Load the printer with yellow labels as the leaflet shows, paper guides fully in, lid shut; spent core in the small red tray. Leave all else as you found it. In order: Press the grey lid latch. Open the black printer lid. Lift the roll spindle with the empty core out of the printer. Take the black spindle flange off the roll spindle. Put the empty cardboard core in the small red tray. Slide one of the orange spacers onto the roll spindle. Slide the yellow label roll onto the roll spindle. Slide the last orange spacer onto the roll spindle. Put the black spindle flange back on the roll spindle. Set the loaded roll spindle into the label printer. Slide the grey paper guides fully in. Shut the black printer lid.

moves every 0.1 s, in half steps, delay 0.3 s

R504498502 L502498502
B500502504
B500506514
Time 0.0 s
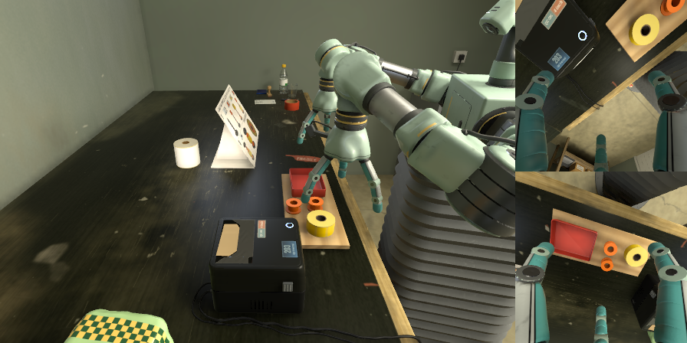C529 R549597478500600500475500403142t500418647i571541647m429541647e581549539 L542593393500600500525500597142t500582647i571459647m429459647e574556334

B500512528
B500518543
B500524556
B499529566
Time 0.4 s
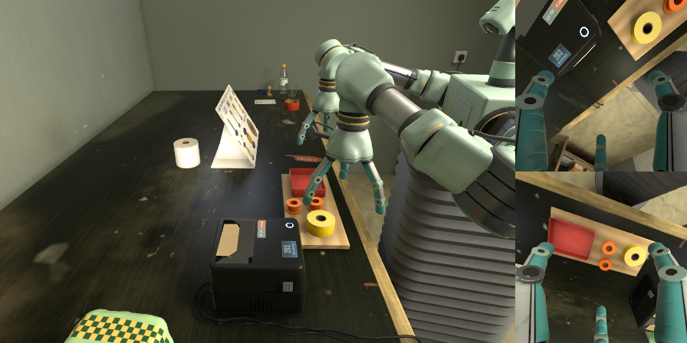C529 R549597475500600500477500403142t500418647i571541647m429541647e580549538 L543593390500600500523500597142t500582647i571459647m429459647e576556332

L504498496 B499533574
B499535579
B499535582
B498535581
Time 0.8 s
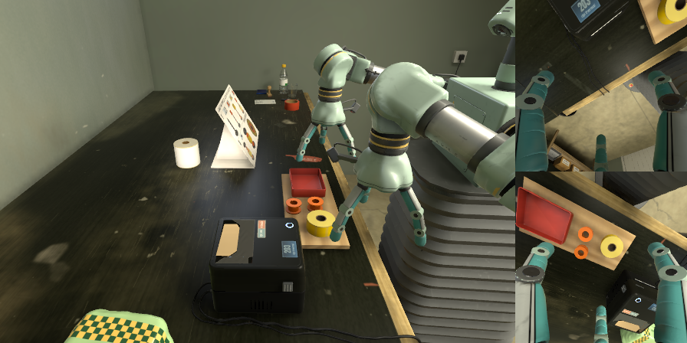C529 R544597447501600500492500400142t500418647i571541647m429541647e566549517 L552594362501600500507500600142t500582647i571459647m429459647e592556313

B498533577
B499530570
B500526561
B500521549
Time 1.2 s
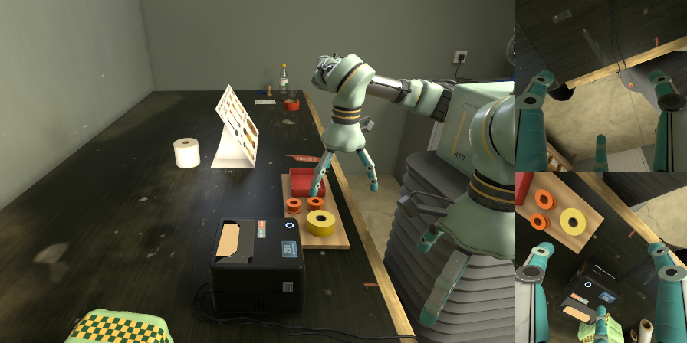C529 R545597407500600500515500401142t500418647i571541647m429541647e551549481 L572594326500600500485500599142t500582647i571459647m429459647e621556288

R498498506 B500516536
B500509521
hold
hold
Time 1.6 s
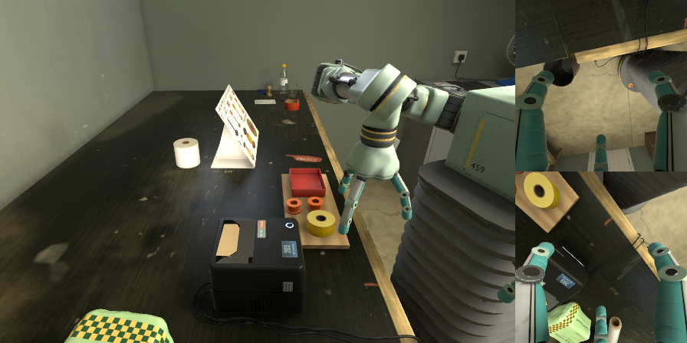C529 R552597379500600501530500405142t500418647i571541647m429541647e545549452 L591594304500600501470499595142t500582647i571459647m429459647e647556273

hold
hold
hold
hold
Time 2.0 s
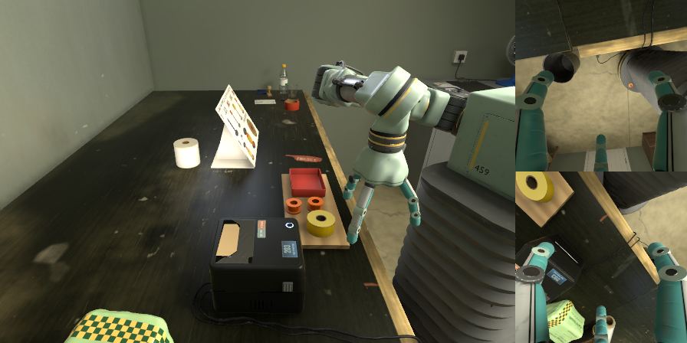C529 R553597376500600500533500406142t500418647i571541647m429541647e545549445 L594593302500600500467500594142t500582647i571459647m429459647e653556271

hold
hold
hold
R485492529494486506500 L468492535507508514500
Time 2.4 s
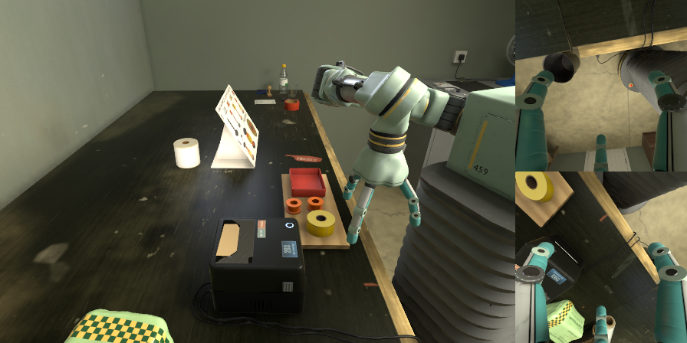C529 R553597375500600500533500406142t500418647i571541647m429541647e545549445 L594594301500600501467500594142t500582647i571459647m429459647e654556271

R470488551491472512500 L433488567513516527500
R455482572485460519500 L404484594520522541500
R448480584483454521500 L389482611522526545500
R444480589483452523500 L385480615522526549500
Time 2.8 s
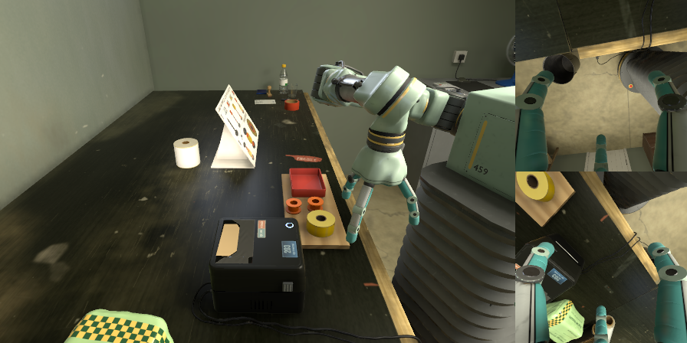C529 R552597377499600499535500406142t500418647i571541647m429541647e545549445 L592593303498600501468498595142t500582647i571459647m429459647e653556271

R446480589483452523500 L383480615524528549500
R446480587483452523500 L385482615524528549500
R446478585483452523500 L383482613524528549500
R446478587483452523500 L383482613524528549500
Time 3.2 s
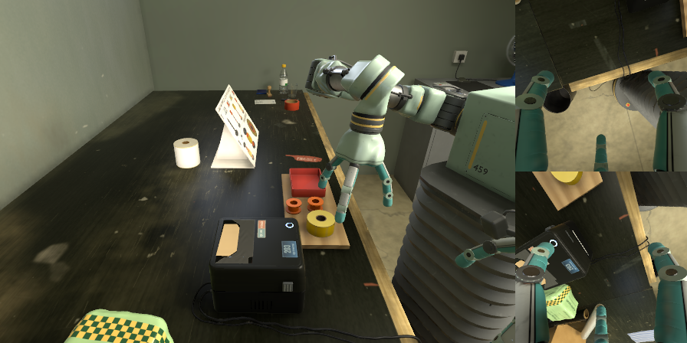C529 R544594388490599490556497417142t500418647i571541647m429541647e543548461 L575591319477596513483482597142t500582647i571459647m429459647e643560272

R444480587485452523500 L381482613524528551500
R444480589485452523500 L381484615524528551500
R444480589483454523500 L383484615524528551500
R444480587483454523500 L383484613524528551500
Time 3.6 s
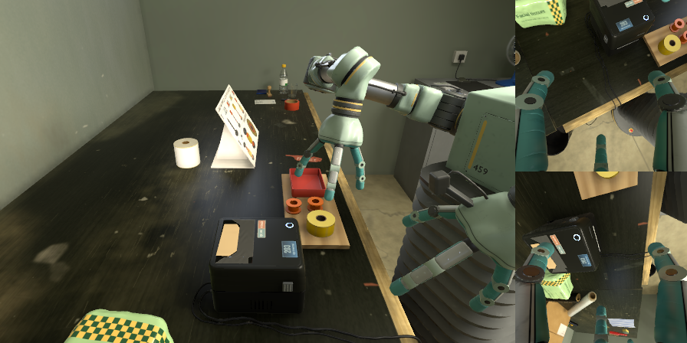C529 R535591400483596477575498434142t500418647i571541647m429541647e545550480 L557588336458586529503469595142t500582647i571459647m429459647e632566276

R448482582483456521500 L389484607524526547500
R461486562489466517500 L418488580518518535500
L450492546511510522500
L481496519505504512500
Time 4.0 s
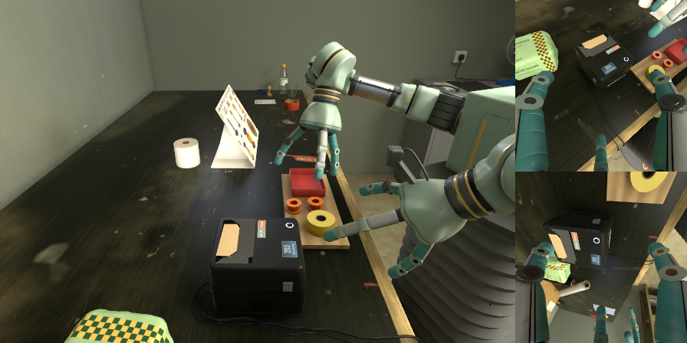C529 R527589413479591465589503454142t500418647i571541647m429541647e550554498 L539586353444568547526461588142t500582647i571459647m429459647e620575282

hold
R504496500
hold
L502498500
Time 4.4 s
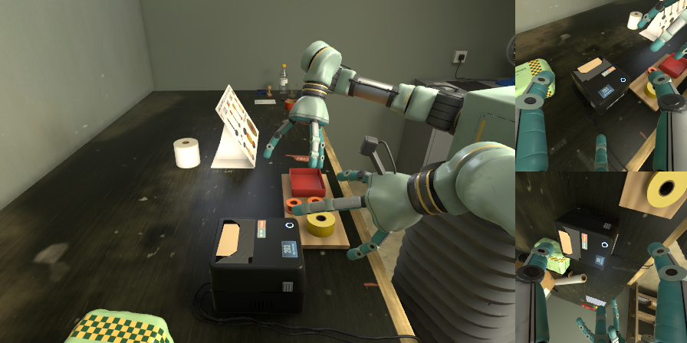C529 R522587419478588458593506465142t500418647i571541647m429541647e554557507 L530585362439558554536460584142t500582647i571459647m429459647e613581287

R502506502e498508496 L502504500e496516504
R502518500e498522496 L502518500e496528504
R502538500e498540496 L502536500e496546504
R502554498e498556496 L502554500e498558502
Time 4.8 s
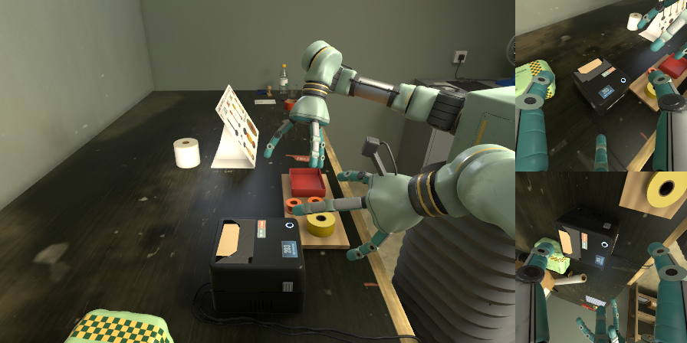C529 R523587419478588459593506465142t500418647i571541647m429541647e554557508 L530585362439558554536460584142t500582647i571459647m429459647e613582287

R502570498e498568498 L502568500e500570502
R502568500e498570498 L502568500e500570500
R504566500e498570498 L504566500e500570500
R504560500e498568498 L504562500e500566502
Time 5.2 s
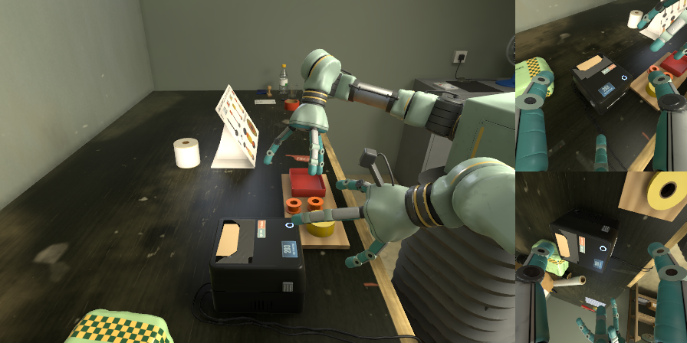C529 R522593419478588459593506465142t500418647i571541647m429541647e554561508 L530590362439558554536460584142t500582647i571459647m429459647e613587287

R504554500e498560496 L504556500e498560502
R502554500e498558496 L502554500e498560502
R502554500e498558496 L502554500e498560502
R502554500e498558496 L502554500e498558502
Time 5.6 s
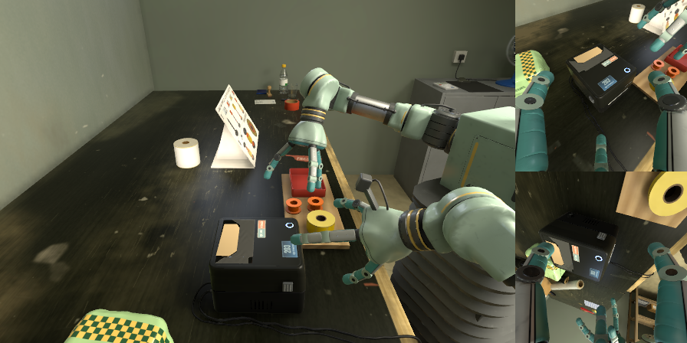C529 R523604419478588459593506465142t500418647i571541647m429541647e554572508 L530601362439558554536460584142t500582647i571459647m429459647e613597287

R502552500e498556496 L502552500e498556502
R502542500e498550496 L502542500e496550502
Re498538494 L502528500e496536502
R504512500
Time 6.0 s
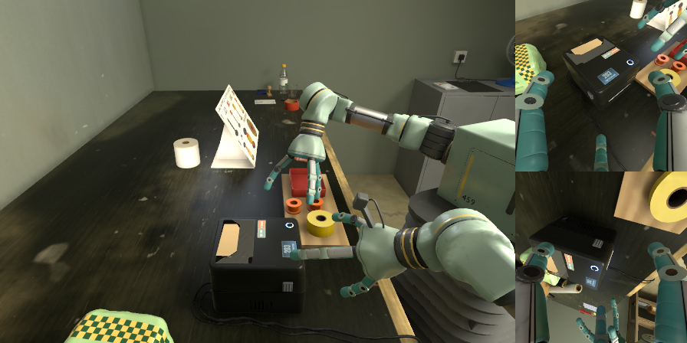C529 R522612419478588459593506465142t500418647i571541647m429541647e554580508 L530610361439558554536460584142t500582647i571459647m429459647e613606287

hold
R504500500
hold
hold
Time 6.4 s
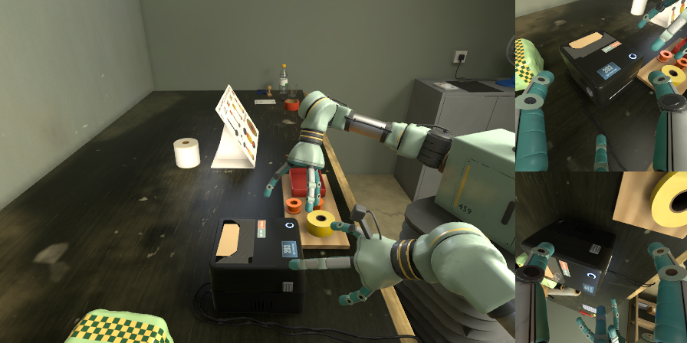C529 R522617419478588458593506465142t500418647i571541647m429541647e554587508 L530614361439558554536460584142t500582647i571459647m429459647e613612287

R507526486 L504498508
R513552469 L509498516
R518578455500498500500 L511498524
R518586451 L511500526502500500500
R518580451 L509500526
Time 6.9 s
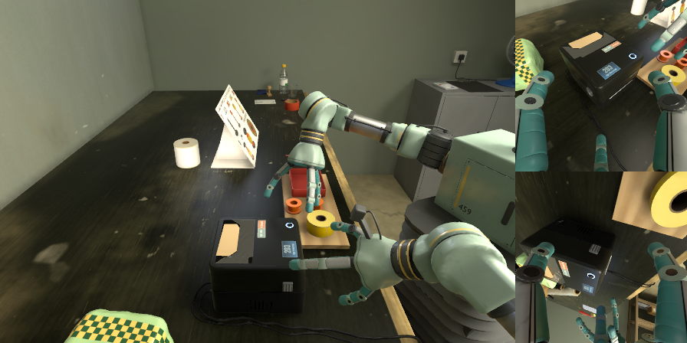C529 R523617419478588459593506465142t500418647i571541647m429541647e554587508 L530614362439558554536460584142t500582647i571459647m429459647e612612287

R516566455 L509500528
R514550459 L509498528
R514538463 L511498526
R515522475 L509498520
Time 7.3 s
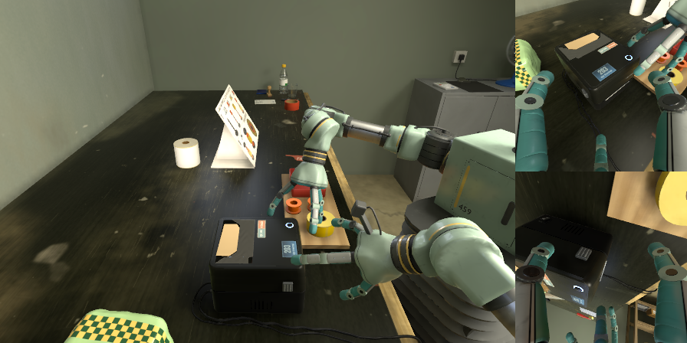C529 R525629412479589459594506465142t500418647i571541647m429541647e551593504 L531614365439558555536459584142t500582647i571459647m429459647e611612288

R519512485
R522504493
R526502495t500503501
R526500497t500504502
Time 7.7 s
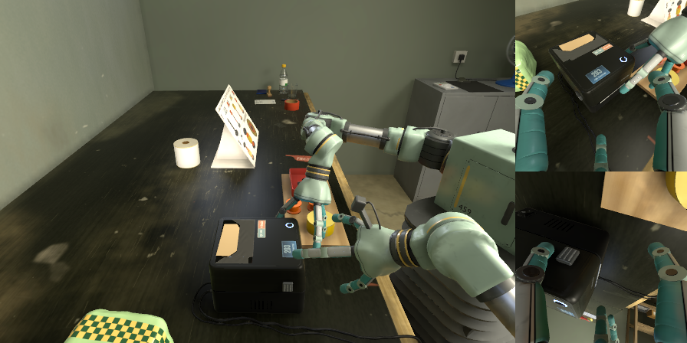C529 R526636407479588459594506465142t500417646i571541647m429541647e548597499 L532615369439557555536459584142t500582647i571459647m429459647e610612290

R526498497t500506502
R522498497
R516496497t500509504
R510492498t500509504
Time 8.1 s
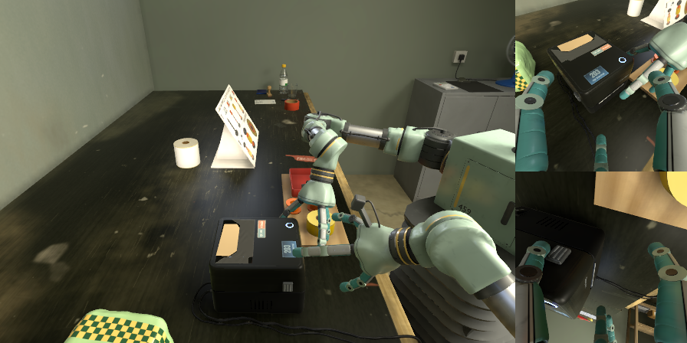C529 R529637406478588458593507465142t500413645i571541647m429541647e548597499 L532615370439557555536459584142t500582647i571459647m429459647e609613290

R506486496t500510504
R504480496t500511504
R504478498t500512504
R498476510t500512504
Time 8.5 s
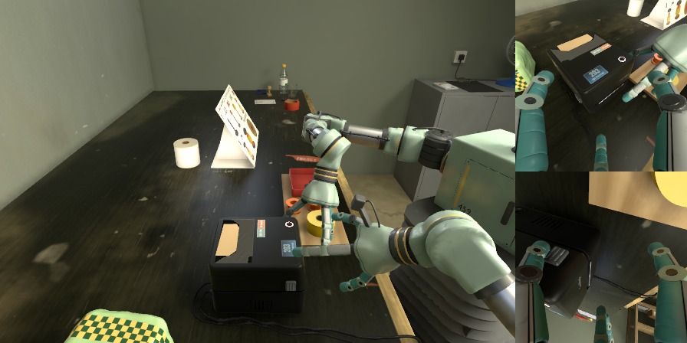C529 R531637406478588458593506464142t500413645i571541647m429541647e548597499 L532615370439557555536459584142t500582647i571459647m429459647e609613290

R493478524t500511504
R488478537t500510504
R486480543
R490484535t500504502
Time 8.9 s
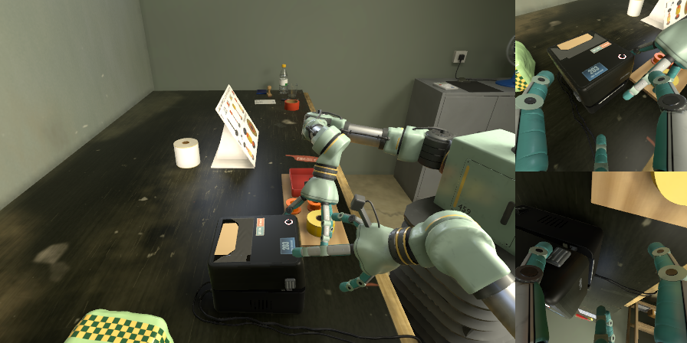C529 R530635407478588458593506464142t500417646i571541647m429541647e549596499 L532615370439557555536459584142t500582647i571459647m429459647e610613290

R493490522t500495498
R496494510t500492497
Rt500493497
hold
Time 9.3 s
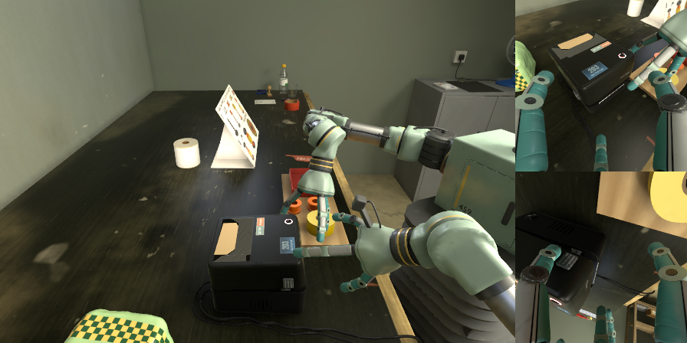C529 R528632412479588458594506465142t500427650i571541647m429541647e551595504 L533615369439557555536459584142t500582647i571459647m429459647e610613290

hold
hold
hold
R504496500 L504496500
